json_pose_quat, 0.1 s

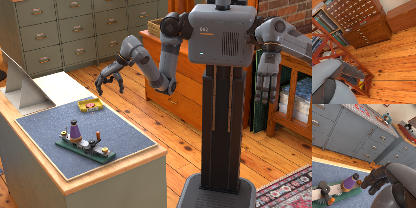R 379 -431 287, 0 0 -100, 30 -95 0, 72, tips 17 2 124, 28 91 125, 6 91 125, -13 40 67. L 556 214 430, 0 1 -100, -100 1 0, 96, tips 17 13 122, 29 -106 123, 6 -107 125, -18 -107 121. Base. Camera 1976 252 1094, -85 -26 -45, -27 96 -3
{"right": {"position": [0.379, -0.431, 0.287], "rotation": [0.001, -0.988, -0.151, -0.002], "gripper": 0.072, "thumb": [0.017, 0.002, 0.124], "index": [0.028, 0.091, 0.125], "middle": [0.006, 0.091, 0.125], "ring": [-0.013, 0.040, 0.067]}, "left": {"position": [0.556, 0.214, 0.430], "rotation": [0.002, -0.704, 0.710, 0.004], "gripper": 0.096, "thumb": [0.017, 0.013, 0.122], "index": [0.029, -0.106, 0.123], "middle": [0.006, -0.107, 0.125], "ring": [-0.018, -0.107, 0.121]}, "base": [0.000, 0.000, 0.000]}

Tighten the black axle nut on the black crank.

{"done": true}
